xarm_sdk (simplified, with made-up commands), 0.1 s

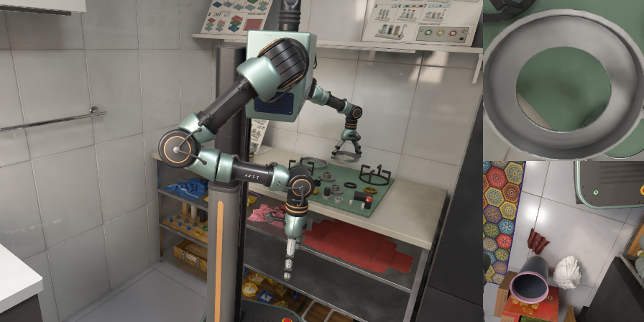R 152 -275 868, 1 0 -100, 0 100 0, 126, tips 0 -75 146, 12 74 147, -12 74 147. L 320 692 885, 0 1 -100, -85 -53 0, 126, tips 0 78 144, 12 -77 145, -12 -77 145. Base. Camera 197 -1093 1446, -23 91 -34, 97 26 5
right.set_servo_cartesian([151.7, -275.0, 867.9, -179.9, 0.3, 179.9])
right.set_gripper_position(850)
right.move_thumb(0.0, -74.9, 145.6)
right.move_index(11.5, 73.7, 146.7)
right.move_middle(-11.5, 73.7, 146.7)
left.set_servo_cartesian([320.2, 692.4, 884.9, -179.8, 0.3, -58.1])
left.set_gripper_position(850)
left.move_thumb(0.0, 78.0, 143.6)
left.move_index(11.5, -76.6, 144.8)
left.move_middle(-11.5, -76.7, 144.6)
base.move(0.0, 0.0, 0.0)

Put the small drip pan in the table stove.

right.set_servo_cartesian([152.1, -275.0, 867.8, -179.9, 0.3, 179.9])
right.move_index(11.5, 73.6, 146.8)
right.move_middle(-11.5, 73.6, 146.8)
left.set_servo_cartesian([320.0, 691.2, 908.6, -180.0, 0.0, -58.0])
left.set_gripper_position(830)
left.move_thumb(0.0, 64.2, 148.4)
left.move_index(11.5, -67.0, 148.4)
left.move_middle(-11.5, -66.1, 148.2)
base.move(0.1, 0.0, 0.0)
